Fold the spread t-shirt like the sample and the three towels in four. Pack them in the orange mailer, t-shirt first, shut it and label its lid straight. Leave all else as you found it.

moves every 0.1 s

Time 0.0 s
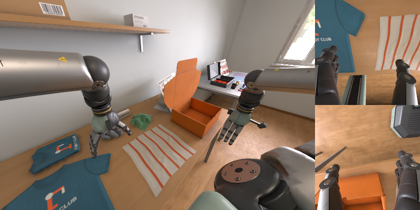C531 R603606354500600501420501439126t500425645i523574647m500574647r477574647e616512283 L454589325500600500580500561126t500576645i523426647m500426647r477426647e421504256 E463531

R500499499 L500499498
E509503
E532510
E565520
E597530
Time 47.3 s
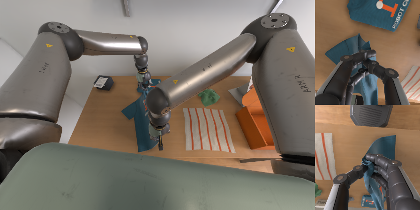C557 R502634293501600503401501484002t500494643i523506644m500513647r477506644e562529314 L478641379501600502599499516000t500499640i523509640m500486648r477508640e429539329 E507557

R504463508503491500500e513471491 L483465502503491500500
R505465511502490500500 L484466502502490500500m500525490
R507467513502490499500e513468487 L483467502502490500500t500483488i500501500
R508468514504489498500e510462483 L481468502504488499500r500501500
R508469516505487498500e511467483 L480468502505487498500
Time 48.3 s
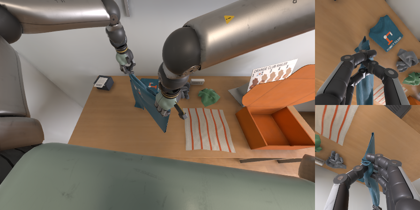C557 R512600314501598518419511443001t500494643i523505644m500513647r477506644e578500299 L456608384501598519581489558000t500498640i523510640m500485649r477509640e406521318 E507557

R510483528505486497500 L482482502504487498500e487492490
R509485530505486497500 L482484503504487497500e489490490
R510486532505487496500 L483485503504486496500e488493490
R510487533504487496500 L485487502504486496500e488498491
R510487534504487496500 L485488503505487497500
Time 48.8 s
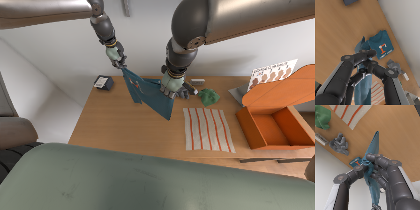C557 R517592332501596526437521425001t500494643i523505644m500513647r477506644e583497295 L446599386501597526562479575000t500498640i523510640m500485649r477509640e398518312 E507557

R509489535505487496500 L486489503504487497500
R509491535505487496500 L488490502504487496500
R508492535505486497500 L489492501504487496500
R506493536504487497500e497501502 L491493500504487496500t500483489
R506495535504488496500t500507497 L492494499504488496500
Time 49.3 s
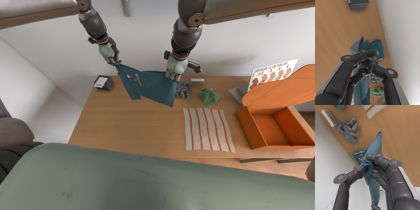C557 R521587352500594534459531414001t500494643i523505644m500513647r477506644e583497295 L439595388501594534540469586000t500497640i523510640m500485649r477509640e391518307 E507557

R504495535504488495500 L493495499503489496500m500526489
R503496535503488495500e491509510 L493496499502488496500i500501500m500527489
R503496536503489496500e490509510 L494496499502488496500r500501500
R503497535503489496500 L495496499503489495500
R503496535503489495500i500498500 L496496499503489495500
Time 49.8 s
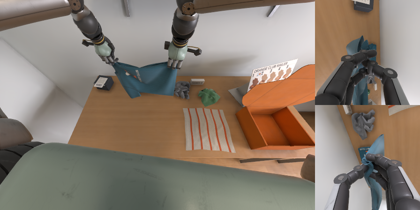C557 R523586371501592538480538410001t500495643i523505644m500513647r477506644e577500299 L435593388500592538520463591000t500496640i523510640m500484649r477509640e387520304 E507557

R501497533503489495500 L496497498502490496500
R500498529503490497500m500490497 L497498498502491497500t500484489
R501499522502493498500 L499498498502492497500
R502499515502495498500t500507497r500498500 L501498498501495498500m500528489
R501499507 L501499498501497499500
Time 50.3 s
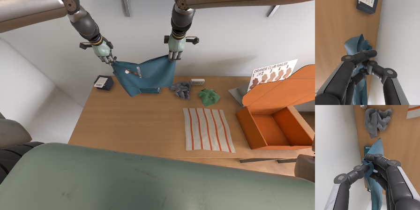C557 R523585388501591542500542409001t500495643i523504644m500513647r477506644e571503302 L434593388500591542501458591000t500496640i523510640m500484650r477510640e385521303 E507557

hold
R501499498t500508496r500498499 L501498498500500500500t500483488i500501499r500501499
hold
Rr500498499 Lm500529488
L501499499
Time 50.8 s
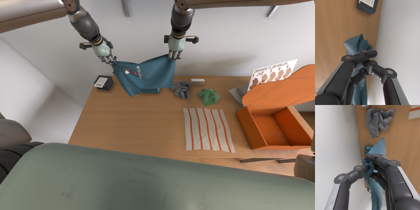C557 R523585388501591542500542409001t500495643i523504644m500513647r477505645e570503302 L434592388500591542500458591000t500496640i523511639m500484650r477511639e385522303 E507557

hold
L502499499
hold
R502499498
hold
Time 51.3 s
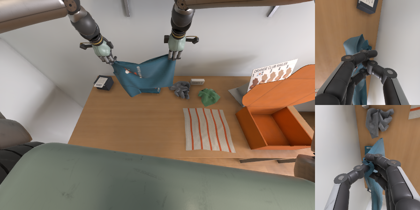C557 R523585388501591542500542409001t500495643i523504644m500513647r477505645e571503302 L434593389500591542500458591000t500496641i523511639m500484650r477511639e385522303 E507557

hold
R501499498
hold
hold
hold
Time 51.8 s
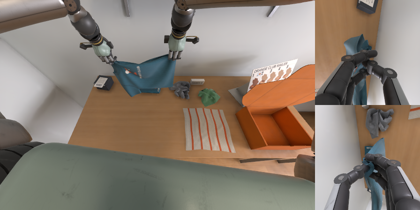C557 R523585388501591542500542409001t500495643i523504644m500513647r477505645e571503302 L434593389500591542500458591000t500496641i523511639m500484650r477511639e385522303 E507557

hold
hold
hold
hold
hold
hold
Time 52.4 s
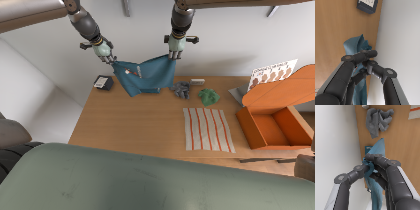C557 R523585388501591542500542409001t500495643i523504644m500513647r477505645e571503302 L434593389500591542500458591000t500496641i523511639m500484650r477511639e385522303 E507557

hold
hold
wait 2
R501501492 L501502492
R501505485499500500500 L500505486499500500500
R502507480498500500500 L500507480498500500500
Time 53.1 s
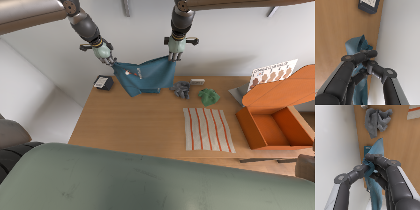C557 R523586385501591542500542409001t500495643i523504644m500513647r477505645e572503301 L434594386500591542500458591000t500496641i523511639m500484650r477511639e384522302 E507557

R502510476498500500500 L501509475498500500500
R503513473497500500500e509500498 L501513472497500500500e492503493
R503516471497500500500e509500498 L500515471497500500500
R502517470497500500500 L501517471497500500500
R502518471497500500500 L501518472497500500500
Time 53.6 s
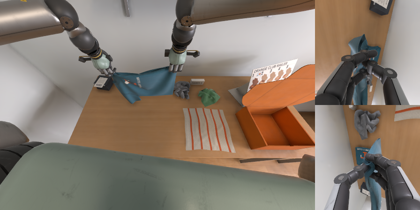C557 R523593373501593538500538407001t500495643i523504644m500513647r477505645e578502300 L433601373500593538500462593000t500496641i523511639m500484650r477511639e378525298 E507557

R502520473497500500500 L500520473497500500500
R502521473497500500500 L500521473497500500500
R502521473497500500500 L501521473497500500500
R502522474497500500500 L501521474497500500500
R502522474497500501500 L501522474497500500500
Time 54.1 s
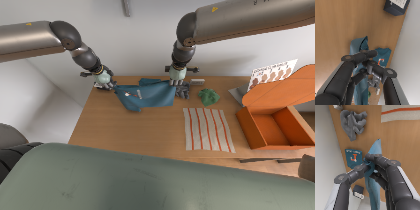C557 R524606358501595532500532405001t500495643i523504644m500513647r477505645e582506302 L433614358500595532500468595000t500496641i523511639m500484650r477511639e374531294 E507557

R502522474497500501500e503508503 L501522474497500500500
R502522475497500500500m500489496 L501522474497500500500e496507497
R501522475497500500500 L501522475497500500500e497506498
R501522475497500500500 L500522475497500500500
R501523475497500500500 L501523475497500500500
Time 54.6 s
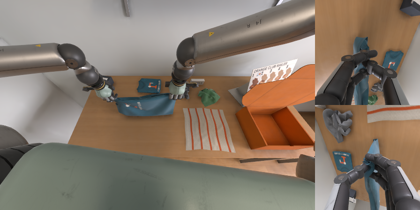C557 R524619344500596527500527404001t500495643i523504644m500513647r477505645e583511304 L433627344500596527500473596000t500496641i523511639m500484650r477511639e371536292 E507557

R501523475497500500500 L501522475497500500500
R501523475497500500500 L501523475497500500500
R501523476497500500500 L501523476497500500500
R501523476497500500500 L501523476497500500500
R502524476497500500500 L501523476497500500500
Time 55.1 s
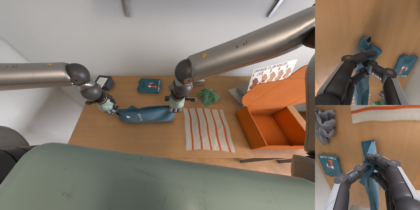C557 R524632331501598522500522402001t500495643i523504644m500513647r477505645e583518307 L433640332500598522500478598000t500496640i523511639m500484650r477511639e370541291 E507557

R501524476497500500500 L501524476497500500500e498516499
R501525476497499500500 L501525476496500500500e499516499
R501525477497500500500 L500525477496500500500e499516500
R501525478496500501500 L500525478497500500500e500517498
R501525478496500501500 L501525478497500500500
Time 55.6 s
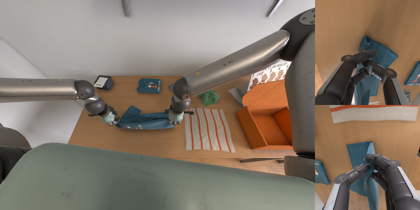C557 R524646319500599515500515401001t500495643i523504644m500513647r477505645e581528311 L433654319500599515500485599000t500496640i523511639m500484650r477511639e369550291 E507557

R501525478496500500500e494519506 L501525478496500500500
R501525477496500500500e492519505 L501524478496500500500
R501524477497500500500 L500524477496500500500
R501524476497500500500 L500523477496501500500e501517498
R500523476496500500500e499527503 L501521477496500500500
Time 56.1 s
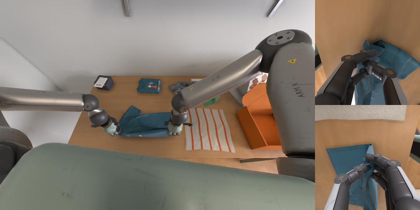C557 R524660307501600509500509400001t500495643i523504644m500513647r477505645e578540314 L433668307500600508500492600000t500496640i523511639m500484650r477511639e370558291 E507557

R500523477495500501500e507533501 L501521477496500500500
R501521478496500501500 L501519479496500500500
R502518480497500500500 L501516480496500500500
R501513484497500500500 L501511484
R500510488498500500500 L500508489499500499500
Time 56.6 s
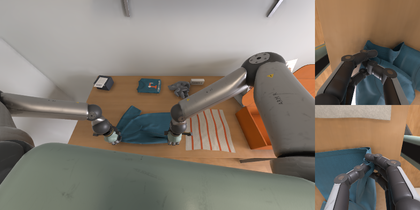C557 R524672296500600501500501400001t500495643i523504644m500513647r477505644e578553314 L433678297500600501500499600000t500496640i523511639m500484650r477511639e371563292 E507557

R500505493 L500504494
Ri500499500 L501500498499500500500
R501499499 L501499499
hold
hold
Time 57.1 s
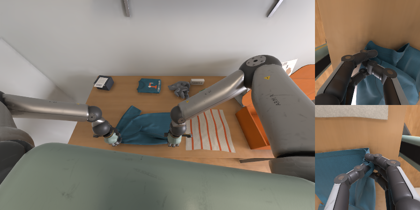C557 R524673295500600500500500400001t500495643i523503644m500513647r477505644e578554314 L433679295500600500500500600000t500496640i523511639m500484650r477511639e371564292 E507557

hold
hold
hold
R501502498e503508498
R501504497e507514497
R501506496e506515497
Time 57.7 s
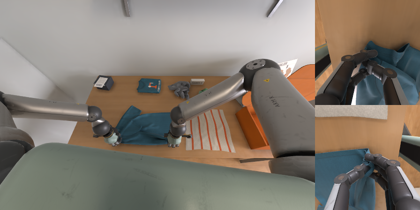C557 R524674294500600500500500400001t500495643i523503644m500513647r477505644e579557314 L433679295500600500500500600000t500496640i523511639m500484650r477511639e371564292 E507557

R500506498e506512498
R501507501
R501506503
R501504506
R501503508
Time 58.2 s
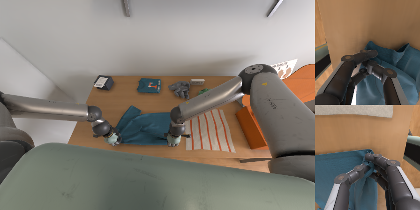C557 R524677296500600500500500400001t500495643i523503644m500513647r477505644e581561313 L433679296500600500500500600000t500496640i523511639m500484650r477511639e371564292 E507557

R501502508
R500501506
R500500503
hold
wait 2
R501500500
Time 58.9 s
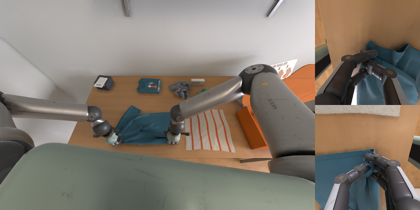C557 R524678299500600500500500400001t500495643i523503644m500513647r477505644e581561313 L433679296500600500500500600000t500496640i523511639m500484650r477511639e371564292 E507557

hold
R501500501t500504498i500501500m500491497r500501500
R501499501t500498500i500505501m500495498r500503501
R501499502t500490502i500510502m500500499r500509502
R500499502t500493502i500506502m500497499r500505502
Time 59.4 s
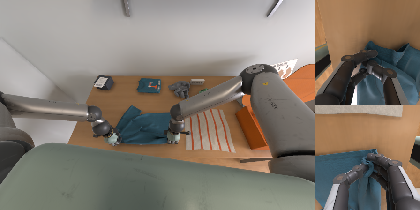C557 R524678300500600500500500400004t500491644i523509646m500512647r477509646e581561313 L433679296500600500500500600000t500496640i523511639m500484650r477511639e371564292 E507557

R500499503t500490502i500507501m500501499r500507501
R501500503t500496501i500503501m500501500r500502501
R501500502t500494500i500505500m500505500r500505500
R501499502t500498500i500502500m500502500r500502500
R501499502t500496500i500505500m500505500r500505500
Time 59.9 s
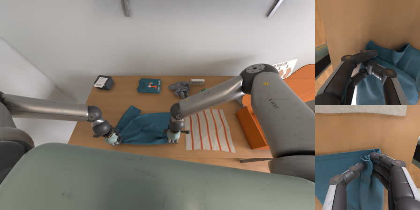C557 R524678302500600500500500400014t500484645i523514646m500515646r477514647e581561313 L433679295500600500500500600000t500496640i523511639m500484650r477511639e371564292 E507557

R501499502t500499500i500502500m500502500r500502500
R500500502t500495500i500505500m500505500r500505500
R500500503t500498500i500501500m500501500r500501500
R500499502t500495500i500504500m500504500r500504500
R501499502t500498500i500501500m500501500r500501500
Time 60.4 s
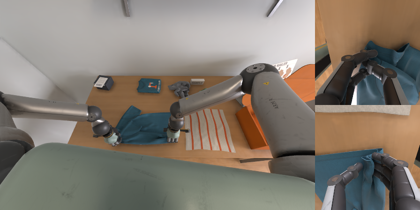C557 R524678303500600500500500400022t500479645i523519647m500519646r477519647e581560313 L433679295500600500500500600000t500496640i523511639m500484650r477511639e371564292 E507557

R501499502t500495500i500505500m500505500r500505500
R501499503t500499500i500502500m500502500r500502500
R501499503t500496500i500505500m500505500r500505500
R501500502t500498500i500501500m500501500r500501500
Rt500495500i500504500m500504500r500504500
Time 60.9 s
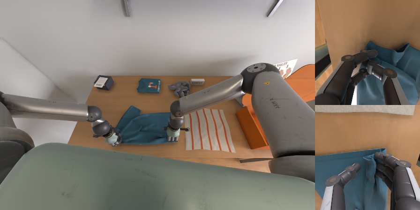C557 R524678305500600500500500400030t500475645i523523647m500523647r477523647e581560313 L433679295500600500500500600000t500496640i523511639m500484650r477511639e371564292 E507557

R501500500t500493500i500507500m500507500r500507500
Rt500490500i500510500m500510500r500510500
R500499499t500491500i500509500m500509500r500509500
hold
hold
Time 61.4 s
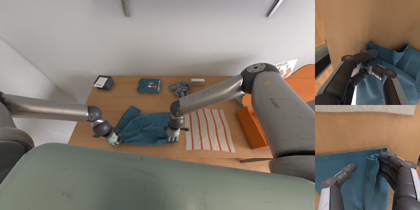C557 R524678305500600500500500400051t500465645i523534647m500534647r477534647e581560313 L433679295500600500500500600000t500496640i523511639m500484650r477511639e371564292 E507557

hold
hold
R501497502
R501496505
R501496508
R501498510
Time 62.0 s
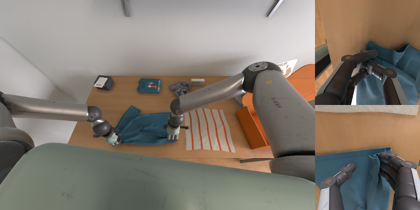C557 R524677308500600500500500400052t500464645i523534647m500534647r477534647e582559313 L433679296500600500500500600000t500496640i523511639m500484650r477511639e371564292 E507557

R501501513
R501503515
R500503515
R500502515
R501501515e496498501
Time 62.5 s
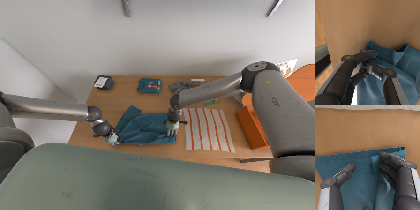C557 R524678316500600500500500400052t500464645i523534647m500534647r477534647e581559313 L433679295500600500500500600000t500496640i523511639m500484650r477511639e371564292 E507557

R499498516e494495502
R491487520504500500500
R481477524508500500500
R475476525510500500500
R472481524510500501500
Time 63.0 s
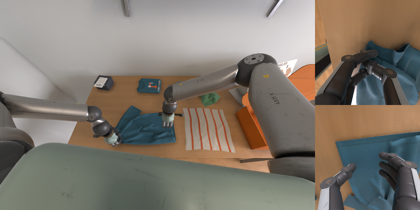C557 R515670330500599512500512401052t500464645i523534647m500534647r477534647e575554315 L433679295500600500500500600000t500496640i523511639m500484650r477511639e371564292 E507557

R471487524509500501500
R469491524508499502500
R466494525507499502500
R465494525507500502500e468502501
R463494525507500502500e467501500
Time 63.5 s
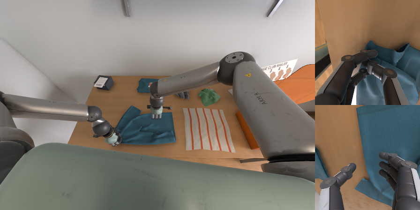C557 R499666343497597524500524403052t500464645i523534647m500534647r477534647e560553316 L433679295500600500500500600000t500496640i523511639m500484650r477511639e371564292 E507557

R462495524508499502500e466503498
R461496521508499503500e468507497
R460496520508499503500e470517495
R460497516507499502500e470522493
R460498513507499502500e471522491
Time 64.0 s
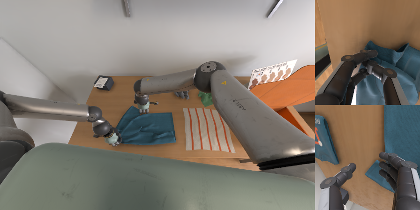C557 R475665356493593537501537407052t500464645i523534647m500534647r477534647e543559314 L434680295500600500500500600000t500496640i523511639m500484650r477511639e372564292 E507557

R460501509507500502500e472526489
R461502506506500502500e471528487
R466507503504500501500e472525485
R479508500
hold
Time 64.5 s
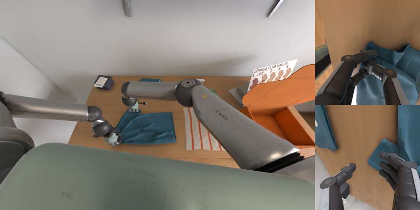C557 R458667359492590543500544410052t500464645i523534647m500534647r477534647e529571308 L434679295500600500500500600000t500496640i523511639m500484650r477511639e372564292 E507557

R500500499501500501500
hold
hold
hold
hold
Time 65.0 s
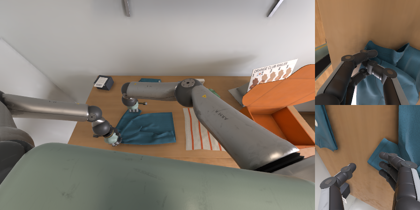C557 R458667359492589544500544410052t500464645i523534647m500534647r477534647e529571307 L434679295500600500500500600000t500496640i523511639m500484650r477511639e372564292 E507557

hold
hold
R502498499501499500500t500498500i500501500m500501500r500501500
R502497499501498500500i500502500e503504500
R501497499501496500500t500496500i500504500m500503500r500504500e504506500
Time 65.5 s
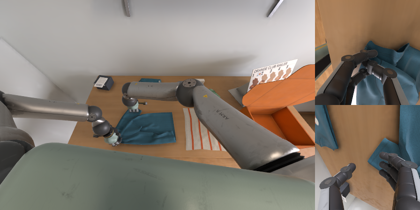C557 R458667359491589545501545411053t500464645i523535647m500535647r477535647e530572308 L434679295500600500500500600000t500496640i523511639m500484650r477511639e372564292 E507557

R501498498502496500500t500499500i500502500m500502500r500502500e505504501
R500497498502495500500t500496500i500504500m500505500r500504500
R499497498502495500500t500498500i500501500m500502500r500501500
R499497499502495500500t500495500i500504500m500505500r500504500
R500497499502495500500t500498500i500501500m500501500r500501500
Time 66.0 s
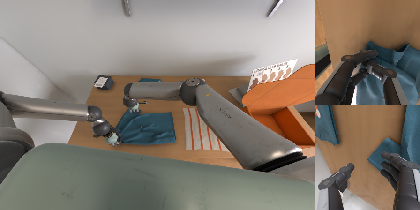C557 R457666359487587547510548413062t500459645i523539647m500539647r477539647e533571309 L434679295500600500500500600000t500496640i523511639m500484650r477511639e372564292 E507557

R500497499502494500500t500496500i500504500m500504500r500505500
R498498499502494500500t500499500i500501500m500501500r500502500e504503500
R498498499502495500500t500495500i500505500m500504500r500505500
R498498498503495500500t500498500i500502500m500501500r500501500
R498498499503494500500t500495500i500505500m500504500r500504500
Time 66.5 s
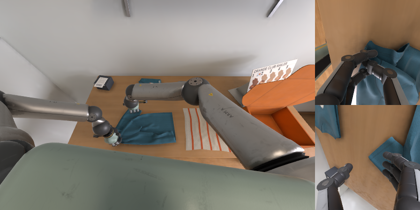C557 R456665359482585549520552417069t500456645i523543647m500542647r477543647e535572310 L434679295500600500500500600000t500496640i523511639m500484650r477511639e372564292 E507557

R497498499502494500500t500499500i500501500m500501500r500501500
R497498499502495500500t500495500i500504500m500505500r500504500
R497499498502495500500t500498500i500501500m500502500r500501500e500505499
R497499498502495500500t500495500i500505500m500505500r500505500
R497499498502495500500t500499500i500501500m500501500r500502500
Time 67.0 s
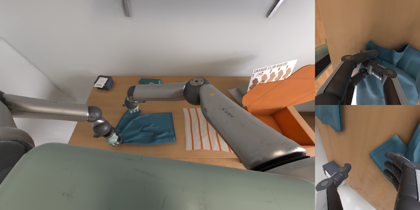C557 R454665359478584550528554421077t500452645i523547647m500547647r477546647e537572310 L434679295500600500500500600000t500496640i523511639m500484650r477511639e372564292 E507557

R496498499502494500500t500496500i500505500m500504500r500505500
R496499499502494500500t500499500i500501500m500501500r500501500e501503500
R496499499502495500500t500495500i500505500m500505500r500504500e501505499
R496499499502495500500t500499500i500501500m500501500r500501500
R496498499503495500500t500495500i500504500m500504500r500504500
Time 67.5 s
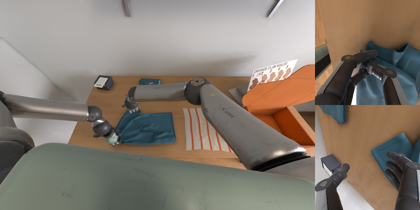C557 R451665359473582550536557426084t500449645i523550647m500550647r477550647e537572310 L434679295500600500500500600000t500496640i523511639m500484650r477511639e372564292 E507557

R496499499503495500500t500499500i500501500m500501500r500501500e500504499
R496503499502496500500t500495500i500504500m500504500r500504500e500510497
R496507499501497500500t500493500i500506500m500507500r500507500e498512496
R497513499t500490500i500510500m500510500r500510500e496515494
R497516499t500488500i500511500m500511500r500511500e494514493
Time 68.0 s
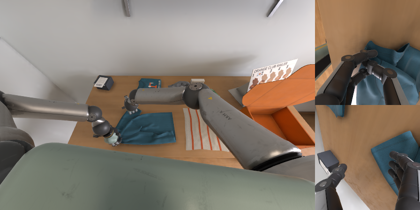C557 R448670359471581551541559430100t500441645i523558647m500559647r477559647e537577308 L434679295500600500500500600000t500496640i523511639m500484650r477511639e372564292 E507557

R498511500t500489500i500510500m500509500r500509500e494510494
R499503502e495503497
R500499504
R500498506t500499500
R500499507
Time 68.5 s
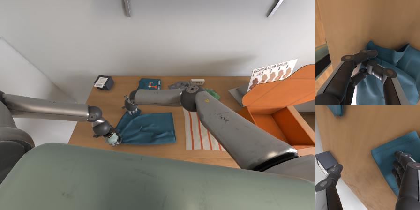C557 R447672362471581551541559430116t500432645i523566647m500566647r477566647e535579307 L434679295500600500500500600000t500496640i523511639m500484650r477511639e372564292 E507557

R499499508e496506496
R499499509e496508495
R500499509e495505496
R499499508i500499500
R499499507
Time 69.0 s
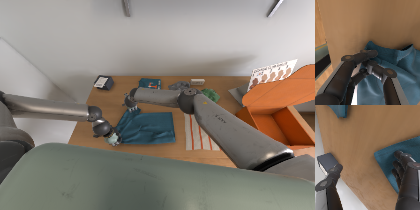C557 R446672367471581551541558430116t500432645i523567647m500566647r477566647e533581305 L434679295500600500500500600000t500496640i523511639m500484650r477511639e372564292 E507557

R499499507
R499499507i500499500
R500498505i500499500
R500498503i500500499
hold
